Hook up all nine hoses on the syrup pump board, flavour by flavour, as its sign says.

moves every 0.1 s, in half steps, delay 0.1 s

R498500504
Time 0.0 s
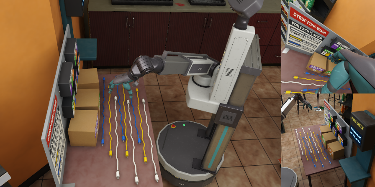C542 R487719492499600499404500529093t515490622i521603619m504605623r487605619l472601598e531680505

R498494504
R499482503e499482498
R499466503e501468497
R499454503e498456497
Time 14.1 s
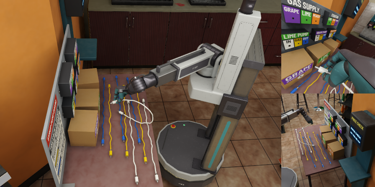C542 R479767528470594486458501591010t516534622i523560622m506559623r492529564l483531556e529721527

R486580568492512495500
R486578568492512495500
R487578570492514495500
R487580570492516495500
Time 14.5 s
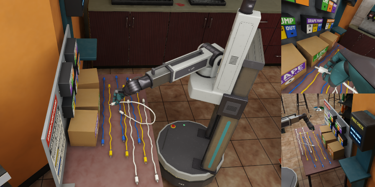C542 R476782541472594483466507594010t516534622i523560622m506559623r492529564l483531556e525731536

R487580570492516495500
R487578567492516495500
R487578567492516495500
R486580565492516495500
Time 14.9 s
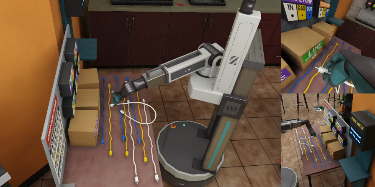C542 R473803557473594480480515597010t516534622i523560622m506559623r492529564l483531556e518748551

R484578564492516495500
R479578560492516495500
R473572552492516495500
R472552534496512498500
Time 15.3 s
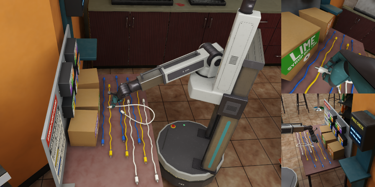C542 R469818569474594478490520597010t516534622i523560622m506559623r492529564l483531556e513758560

R475528516
R485512507502502499500
Rt501512497i499495499m500493498
hold
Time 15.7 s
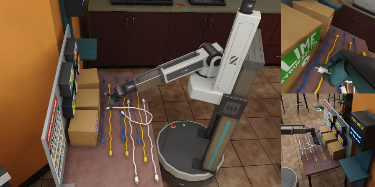C542 R465824572474594478495521598010t516534622i523560622m506559623r492529564l483531556e506765563

Rt501512496
hold
hold
R500500500
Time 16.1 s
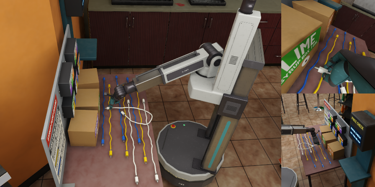C542 R465824572474594478495521598011t516534622i523560622m506559624r492529564l483531556e506765563

hold
hold
hold
hold
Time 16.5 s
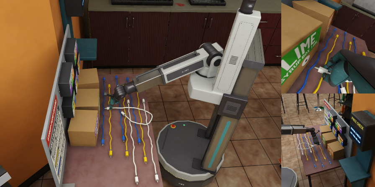C542 R465824572474594478495521598011t516534622i523560622m506559624r492529564l483531556e506765563

hold
hold
hold
hold
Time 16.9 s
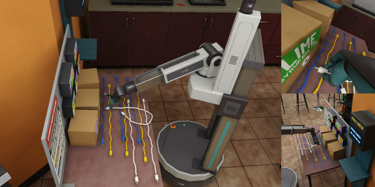C542 R465824572474594478495521598011t516534622i523560622m506559624r492529564l483531556e506765563

hold
Ri500496499m499492496
R496498500
R484498501499504498500
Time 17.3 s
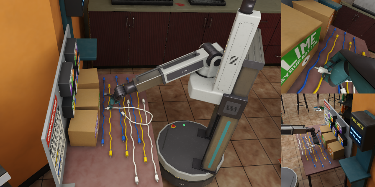C542 R465824571474594478495521598011t516534622i524560622m506559624r492529564l483531556e506764563

R473496502499508498500
R466496502500510500500
R465496501500508500500
R471498499500504500500
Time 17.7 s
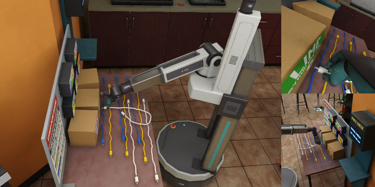C542 R459823571473594480500521598011t516534622i524560622m506559623r492529564l483531556e501764562

R479498501
R484498501
R488500500
R494500501t502513495i499496499
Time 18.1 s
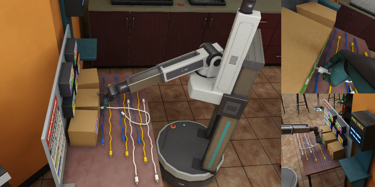C542 R455823571473594480501521598011t516534622i524560622m506559623r492529564l483531556e495764561

Rt503515494i499495498m500491496
Rt503517493i499494498
Ri499492498m500489495
Rt504524489i498488497m499485493l501500501
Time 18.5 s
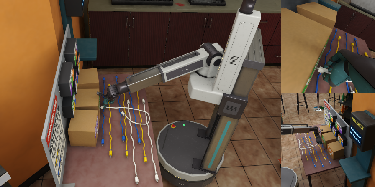C542 R455823571473594480501521598010t516535622i524560622m506559624r492529564l483531556e495764561

Rt505532484i497484495m499481490
R484500501499500503500t504534481i496483494m499479489
R460502497499502506500t504535481
R455502495500502507500i497483494
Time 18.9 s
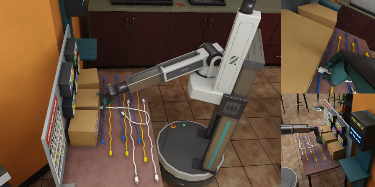C542 R452823571471594480502521598009t515535622i522559622m506559623r492529564l483531556e492765560

R467500497
hold
hold
hold
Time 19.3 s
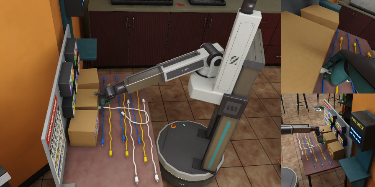C542 R449823571470593481502521598009t514536622i523559622m505559624r492529564l483531556e490765560

hold
hold
R490502499
hold
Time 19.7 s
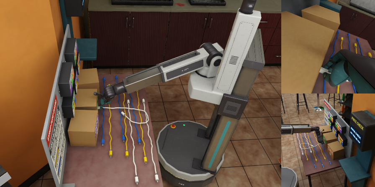C542 R448823570469593481502521598009t515536622i523559622m506559624r492529564l483531556e490765560

hold
hold
hold
hold
R487500501
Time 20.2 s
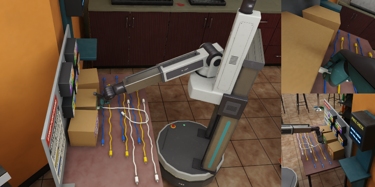C542 R448823570469593480502521598009t515535622i523559622m506559623r492529564l483531556e490765560

R477500500
R469502500
R467502499
R469502500499498503500
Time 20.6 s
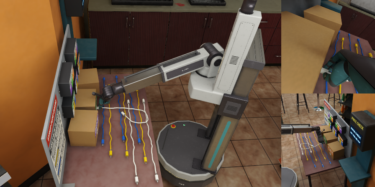C542 R446823570470593481502521598009t514536622i523559622m505559624r492529564l483531556e487765559

hold
R478502499
hold
hold
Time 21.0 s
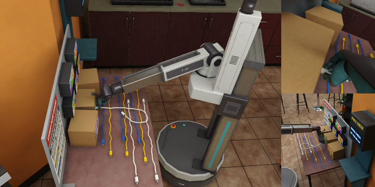C542 R444823570470593481502521598009t514536622i523559622m505559624r492529564l483531556e485765559

hold
hold
hold
hold
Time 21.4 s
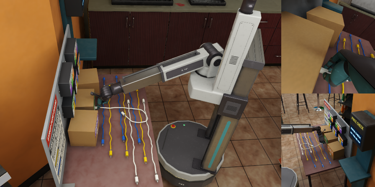C542 R443823570470593481502521598009t514535622i523559622m506559624r492529564l483531556e485765559

hold
hold
hold
hold
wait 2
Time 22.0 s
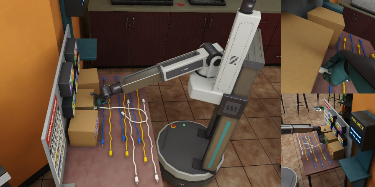C542 R443823570469593480501521598009t515535622i523559622m506559623r492529564l483531556e485765559

hold
R490502499
R485502498500504500500
R481504496
R478504495498504501500
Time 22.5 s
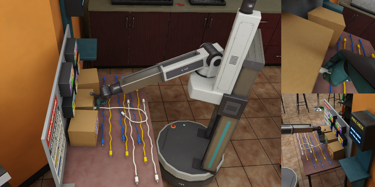C542 R442823570469593481503521598009t514536622i523559622m506559624r492529564l483531556e483765558

R481504496498502501500
hold
hold
R489504497t506531484i498485495m500480490
R496504500t505528486i498486495m500481491
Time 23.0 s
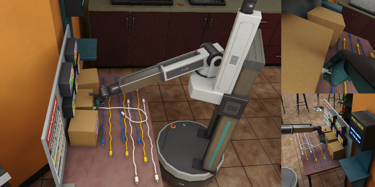C542 R441823570469593482505521598009t514536621i523559622m505559624r492529564l483531556e482765558

R501502502t505526488i498487496m501482492
R508502502t505525489i498489497m503483493
R508502502t505524490
hold
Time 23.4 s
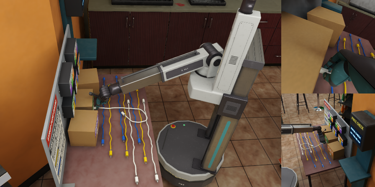C542 R442823570468593481504521598009t515535622i524558622m506559625r492529564l483531556e484765558

Rm501483492
hold
Rm501484493l500500501
Rt502518493i499495498m499490495r500500502l500500502
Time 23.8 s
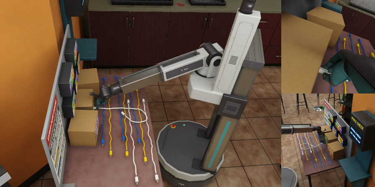C542 R442823570468593481504521598009t515534622i524558622m506558624r492529564l483531556e484765559

Rt500505497i499503500m500500497r500499506l501499507
Rt500495499i500508501m501508498r500501509l501500510
Rt500494500i500509501m501508498l500502511
R501500502t499493500i500507500m501507499r500502504
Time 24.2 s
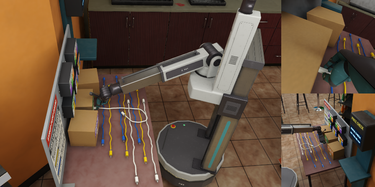C542 R442823570468593481504521598015t516533621i524563623m506563623r492529572l483530564e484765558

Rt500496501i500503500m500503500r500501503
Rt500499500m500500501r500501503
Ri500499500m500499500l500501502
Rm500499500l500500502
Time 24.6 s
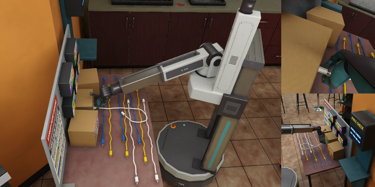C542 R442823570469593481504521598024t515528622i524567623m506567623r492531578l482532570e484765558

Rr499501501
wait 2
R505486504
R514470510499502503500
R531454523499512503500
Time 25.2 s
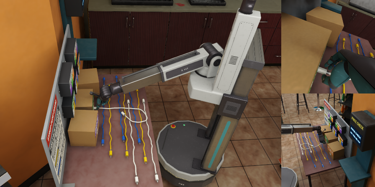C542 R443821570468593481504521598024t515528622i524566623m506567623r491532579l482532570e484764559

R547448534500520500500
R559458541503528493500
R561474542505534490500
R564486543506536491500
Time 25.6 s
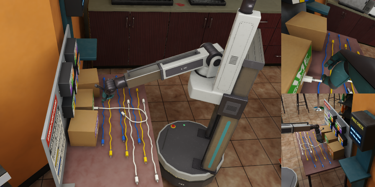C542 R456811579468594489525519595023t515528622i524566623m506567623r491532579l482532570e492755563

R566494546508536490500
R569500547507536489500
R570504544510536489500
R572506544511536491500
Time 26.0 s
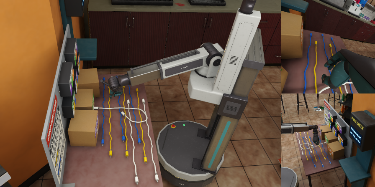C542 R471810589473596503550512586023t515528622i524566623m506567623r491532579l482532570e498755568

R575508545511534491500
R574510543513532490500
R570512541513532490500
R553512533510524494500
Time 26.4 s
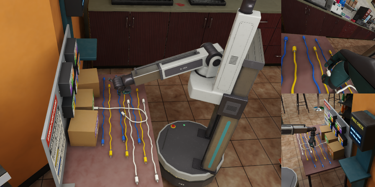C542 R488812598481597517570502571023t515528622i524566623m506567623r491532579l482532570e504758573

R534508521507516496500
R516506511
hold
R499500503
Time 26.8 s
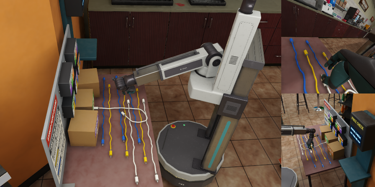C542 R493814601484596521575498566023t515528622i524566623m506567623r491532579l482532570e506760575

hold
hold
B499506500
B498515500
B497526500
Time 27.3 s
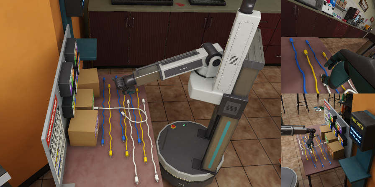C542 R492813599484596521575498566023t515528622i524566623m506567623r491532579l482532570e505760572

B496535500
B495543500
B494549500
B494552500
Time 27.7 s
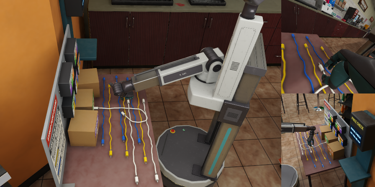C542 R489813581484596521575498566023t515528622i524566623m506567623r491532579l482532570e502760554

B494553500
B494553500
B494549500
B495543500
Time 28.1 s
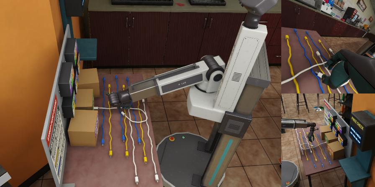C542 R485813557484596521575498566023t515528622i524566623m506567623r491532579l482532570e498760531

B496535500
B497527500
B498517500
hold
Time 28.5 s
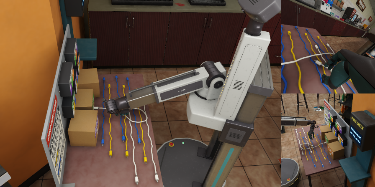C542 R483813546484596521575498566023t515528622i524566623m506567623r491532579l482532570e496760521

hold
R500500504 B500500500
R505502504502504499500
R514504508504508500500
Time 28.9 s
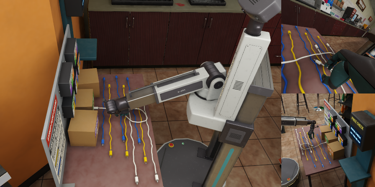C542 R483813546484596521575498566023t515528622i524566623m506567623r491532579l482532570e496760519

R532510520506514499500
R543516532507518496500
R541524536508516495500
R534532535507514493500
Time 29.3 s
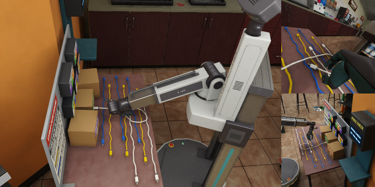C542 R491816551488595527582494557023t515528622i524566623m506567623r491532579l482532570e499763522

R519528526503510493500
R506522517
R499510510501502497500
hold
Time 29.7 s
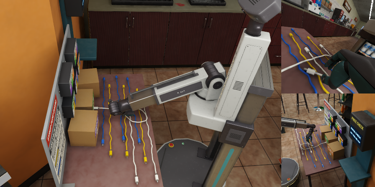C542 R494822556494595531585489552023t515528622i524566623m506567623r491532579l482532570e499770527

hold
hold
R494502513497496499500
R490506525496490498500
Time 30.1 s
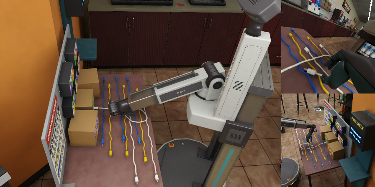C542 R494822556494595530585489552023t515528622i524566623m506567623r491532579l482532570e499770527

R484512536496486498500
R482518539495484496500
R486524530496488498500
R493528516497494499500
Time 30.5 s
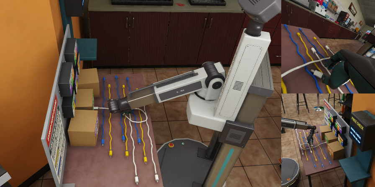C542 R491826563493596526578489561023t515528622i524566623m506567623r491532579l482532570e498773533

R498528508
R499528503
R496522498
R492516495
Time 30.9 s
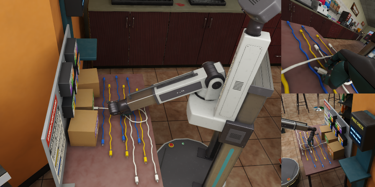C542 R490832564493596526578489562023t515528622i524566623m506567623r491532579l482532570e497778533

R493508497
hold
Rt499496502
hold
Rt499497502i500498500m500499500
Rt499501501i500494499m500495500
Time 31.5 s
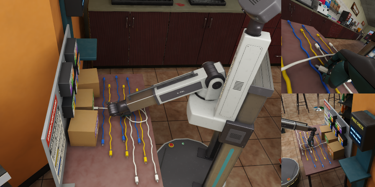C542 R490832563493596526578489562020t516532621i524566623m506567623r491532579l482532570e497778533

Rt499502501
Rt499503500i500495499m500495500
Rt499499500i500502500m500495500
R497504502m500494500
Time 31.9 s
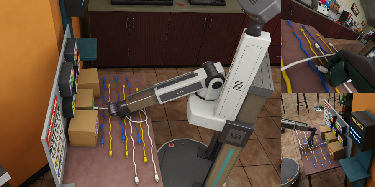C542 R490832563493596526578489562015t515533622i524563623m506563623r491532579l482532570e497778533

Rm500496500
Rt500506498i499498500m500496498r500499498l501500499
Rt501514496i499494499m499494497r500499496l501499497
Rt502519493i499491498m499491495l502499496
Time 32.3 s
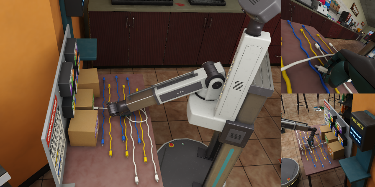C542 R490832563493596526578489562014t515533621i523564623m507562623r491531578l482532570e497778533

Rr500499496l502499496
Rr500499496l502500496
Rr500499496l502500496
Rr500499496l501499496
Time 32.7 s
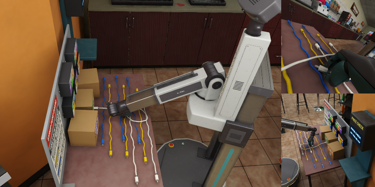C542 R489832563493596526578489562011t515537621i524563623m506562623r491530573l483531564e496778533

Rr500499496l501499496
R498500501r500499496l500500497
R498488501499500503500r500499496l500500498
R496472498499498506500r500499496l500500498
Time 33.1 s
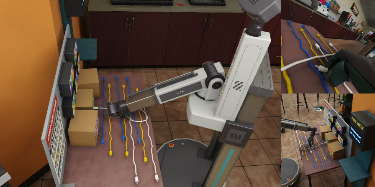C542 R489832563493596526578489562011t515537621i524563623m506562623r491529570l484530560e496778533

R491446489495492508500r500500496l500501498
R483426480494486509500
R472418470492478510500r500500496
R461420460491470508500
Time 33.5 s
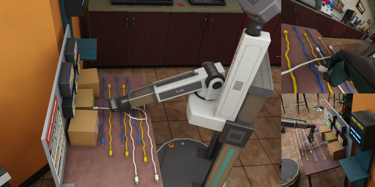C542 R486819559485597522573496568011t515536621i524563623m506561622r492529566l483531557e499767531

R454428453492468505500
R449434449492466503500
R446440447492466503500
R442444444493466504500
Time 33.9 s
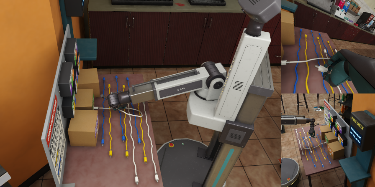C542 R476803548478597511554503584011t515536621i524563623m506561622r492528565l483531557e499751523

R441446443495468503500
R440448441496466500500
R435452441496466500500
R434454442497468499500
